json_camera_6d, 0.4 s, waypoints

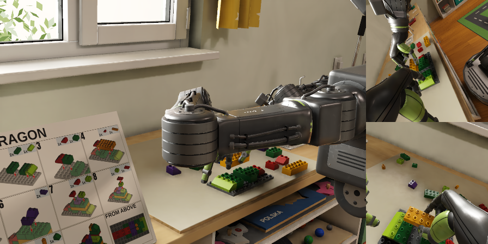R 148 97 1370, -29 96 4, -71 -24 66, 16, tips 15 25 124, 16 66 126, 6 45 63, -10 43 56, -22 42 51. L 86 126 1225, -6 95 29, -57 21 -80, 72, tips 15 12 123, 15 -105 124, 7 -44 74, -10 -40 66, -22 -39 60. Base. Camera 558, 6 -96 -28
{"right": {"position": [0.148, 0.097, 1.370], "rotation": [-0.642, -0.163, -0.749, -0.711, -0.239, 0.661], "gripper": 0.016, "thumb": [0.015, 0.025, 0.124], "index": [0.016, 0.066, 0.126], "middle": [0.006, 0.045, 0.063], "ring": [-0.010, 0.043, 0.056], "little": [-0.022, 0.042, 0.051]}, "left": {"position": [0.086, 0.126, 1.225], "rotation": [0.820, 0.214, -0.531, -0.569, 0.206, -0.796], "gripper": 0.072, "thumb": [0.015, 0.012, 0.123], "index": [0.015, -0.105, 0.124], "middle": [0.007, -0.044, 0.074], "ring": [-0.010, -0.040, 0.066], "little": [-0.022, -0.039, 0.060]}, "base": [0.000, 0.000, 0.000]}

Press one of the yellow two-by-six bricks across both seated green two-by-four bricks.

{"right": {"position": [0.147, 0.110, 1.370], "rotation": [-0.637, -0.160, -0.754, -0.719, -0.228, 0.656], "gripper": 0.001, "thumb": [0.016, 0.042, 0.119], "index": [0.018, 0.049, 0.120], "middle": [0.006, 0.045, 0.063], "ring": [-0.010, 0.043, 0.056], "little": [-0.022, 0.042, 0.051]}, "left": {"position": [0.086, 0.126, 1.225], "rotation": [0.820, 0.214, -0.531, -0.569, 0.205, -0.796], "gripper": 0.072, "thumb": [0.015, 0.013, 0.123], "index": [0.015, -0.105, 0.124], "middle": [0.006, -0.044, 0.073], "ring": [-0.010, -0.040, 0.065], "little": [-0.021, -0.039, 0.060]}, "base": [0.000, 0.000, 0.000]}
